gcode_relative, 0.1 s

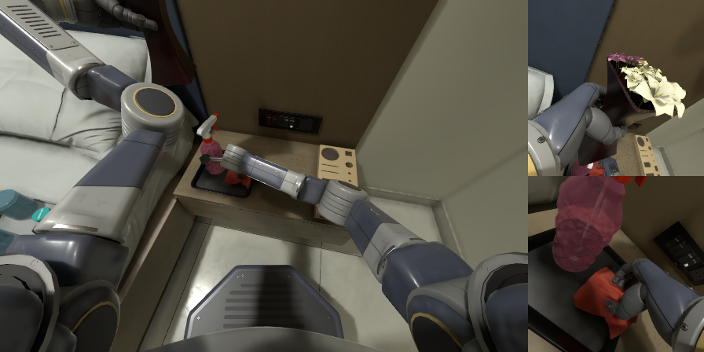R 569 92 33, -1 0 -100, 100 -4 -1, 36, tips 15 21 124, 21 73 124, 4 72 125, -12 71 122, -28 72 109. L 622 236 509, 3 -91 -42, -100 -3 0, 45, tips 16 -19 124, 21 -79 126, 4 -79 125, -13 -79 121, -27 -79 109. Base. Head 0 54. Camera 107 1 652, 58 0 -82, 0 -100 0

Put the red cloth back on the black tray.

T1 G91 G1 X0.0 Y0.0 Z0.0 A0.0 B0.0 C0.0 S37.5
T1 M100 (index) -0.1 -1.0 1.0
T2 G91 G1 X0.0 Y0.0 Z0.0 A0.0 B0.0 C0.0 S30.3
